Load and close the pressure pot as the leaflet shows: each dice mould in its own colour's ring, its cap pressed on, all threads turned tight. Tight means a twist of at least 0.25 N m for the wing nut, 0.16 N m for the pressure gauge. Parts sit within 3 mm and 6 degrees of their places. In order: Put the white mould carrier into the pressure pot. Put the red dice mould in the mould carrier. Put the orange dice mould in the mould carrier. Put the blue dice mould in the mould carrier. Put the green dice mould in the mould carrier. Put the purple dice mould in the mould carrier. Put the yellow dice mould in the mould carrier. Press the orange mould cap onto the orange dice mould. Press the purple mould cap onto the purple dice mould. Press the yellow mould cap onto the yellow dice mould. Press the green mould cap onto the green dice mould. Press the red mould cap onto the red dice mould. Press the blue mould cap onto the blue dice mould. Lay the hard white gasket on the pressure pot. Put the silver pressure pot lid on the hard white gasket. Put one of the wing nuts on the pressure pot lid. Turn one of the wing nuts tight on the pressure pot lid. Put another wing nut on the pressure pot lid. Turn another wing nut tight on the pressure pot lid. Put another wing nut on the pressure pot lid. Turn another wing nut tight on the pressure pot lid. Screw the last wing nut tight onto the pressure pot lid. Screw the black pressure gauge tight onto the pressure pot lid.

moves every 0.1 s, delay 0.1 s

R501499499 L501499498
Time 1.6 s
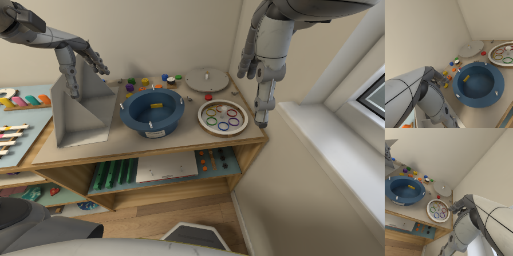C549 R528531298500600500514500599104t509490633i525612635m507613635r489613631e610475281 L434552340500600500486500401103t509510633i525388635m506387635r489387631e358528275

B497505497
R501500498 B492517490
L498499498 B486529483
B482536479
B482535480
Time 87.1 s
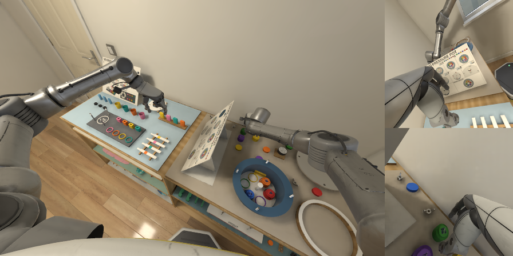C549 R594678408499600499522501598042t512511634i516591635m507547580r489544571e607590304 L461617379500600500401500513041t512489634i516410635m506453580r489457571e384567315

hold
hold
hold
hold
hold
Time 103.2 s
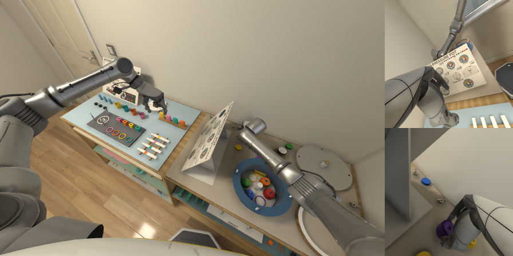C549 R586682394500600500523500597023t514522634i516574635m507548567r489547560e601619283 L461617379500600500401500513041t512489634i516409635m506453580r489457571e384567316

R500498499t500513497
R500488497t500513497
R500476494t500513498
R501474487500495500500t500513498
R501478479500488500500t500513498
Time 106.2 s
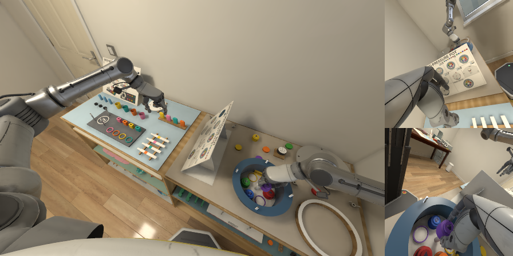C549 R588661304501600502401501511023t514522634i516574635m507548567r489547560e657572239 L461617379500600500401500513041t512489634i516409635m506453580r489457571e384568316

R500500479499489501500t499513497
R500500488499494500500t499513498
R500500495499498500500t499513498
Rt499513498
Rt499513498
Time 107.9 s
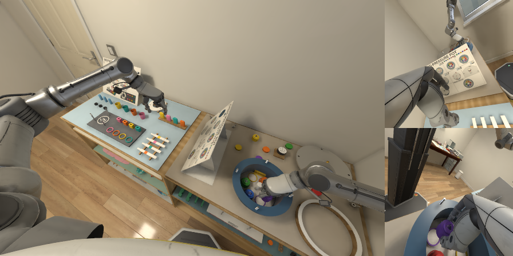C549 R588670296500600500400500498023t514522634i516574635m507548567r489547560e656575238 L461617379500600500401500513041t512489634i516409635m506453580r489457571e384568316

R500527498t498513497
R500518499t498513497
R500511499t498513497
R499505499t498513498
Rt498513498
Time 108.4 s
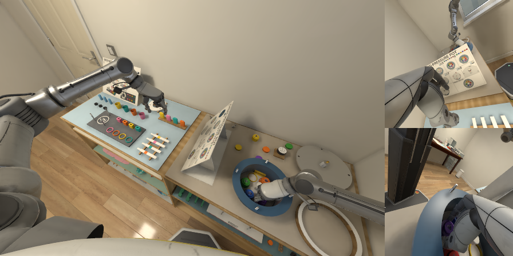C549 R588684296500600500400500498023t514522634i516574635m507548567r489547560e653585239 L461617379500600500401500513041t512489634i516410635m506453580r489457571e384567316

Rt498513498
R500500499t498514497
Rt498514497
Rt498514497
Rt498511498i501489498
Rt499505499i501496499
Rt500499500i501500500
Ri500501500
Rt500499500
Ri500501500
Rt500498500i500502500
Rt499495500i500507500m500499503r500499502
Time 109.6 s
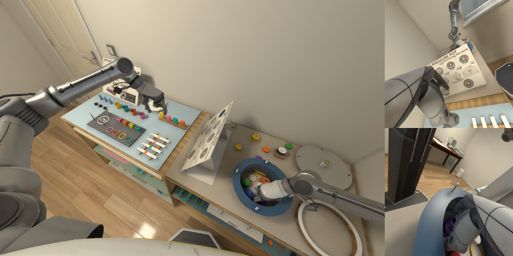C549 R588685296500600501400500498027t514520634i516576635m507548567r489547560e653585239 L461617379500600500401500513041t512489634i516409635m506453580r489457571e384568316

Ri500507500m500499506r500499505
Rt500498500m500500506r500499506
Rt500501500m500500507r500499506
Rt501502500m499500506r500499505
Rm499500505r500499504
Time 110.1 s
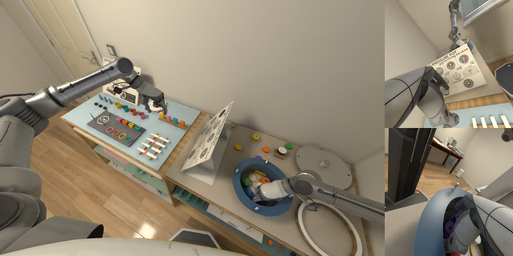C549 R588685296500600501400500498033t513516634i516584636m507547576r489545567e653585239 L461617379500600500401500513041t512489634i516409635m506453580r489457571e384568316

Rr500499503
hold
Rt500499500i500502500
R500488499t499495500i500505500
R500473499t499494500i500506500
R501461505500502500500
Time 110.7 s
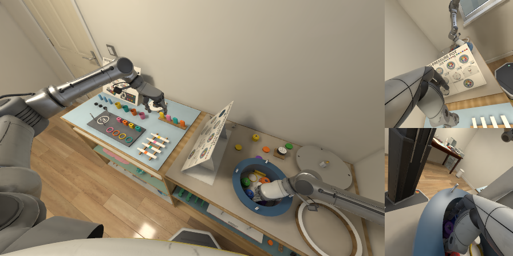C549 R588683296500600501400500498035t513516634i516586636m506547580r489543571e653584239 L461617379500600500401500513041t512489634i516410635m506453580r489457571e384568316

R502456512501504500500
R505463526502508500500
R509476540503513500500
R511484550504516500500
R511487552505516499500
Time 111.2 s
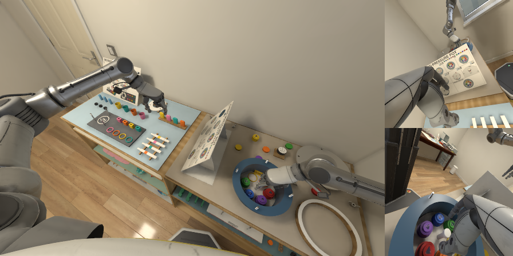C549 R591664308501600504401501510041t512512634i516590636m506547580r489543571e657574240 L461617379500600500401500513041t512489634i516409635m506453580r489457571e384568317

R512487551505516499500
R511487550505516499500e495506519
R511490551505516498500
R511495551505516498500
R510505550505516498500
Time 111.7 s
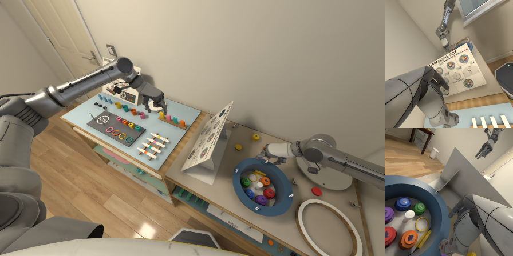C549 R597657337505599510408501539041t512512634i516590636m506547580r489543571e654577249 L461616379500600500401500513041t512489634i516410635m506453580r489457571e384567316

R510515549505516497500
R510520549505515496500
R510522548505515496500
R510522548505515496500
R510522547505515496500
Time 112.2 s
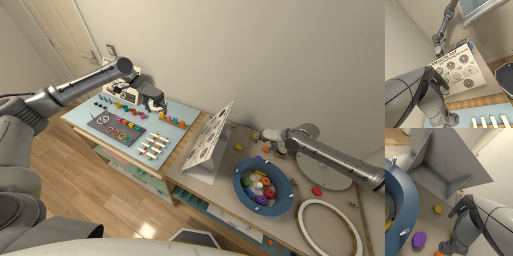C549 R603665364513598514423501564041t512512634i517590636m506547580r489543571e644591262 L461616379500600500401500513041t512489634i516409635m506453580r489457571e384567316

R510521547505515496500
R509521547504515496500
R507518539504513496500
R505513529504510496500
R503506515
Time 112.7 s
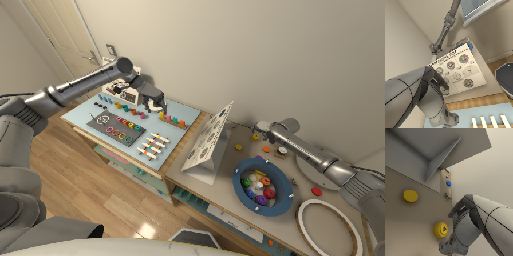C549 R609676390522596515443500582041t512512634i517590636m506547580r489543571e626603279 L461617379500600500401500513041t512489634i516409635m506453580r489457571e384567316

R501502503
R501500498501501499500
R500500498
hold
hold
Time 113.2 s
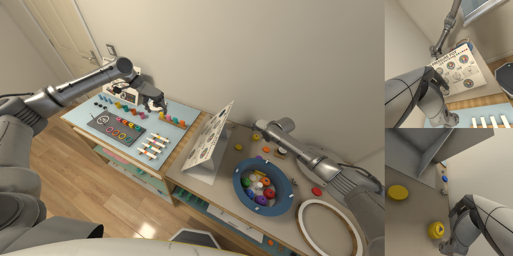C549 R610678394525596516448500585041t512512634i517590636m506547580r489543571e622605282 L461616379500600500401500513041t512489634i516410635m506453580r489457571e384567316

hold
hold
hold
hold
R500509499t500502500i500499500
R500518500t501505500i500496500
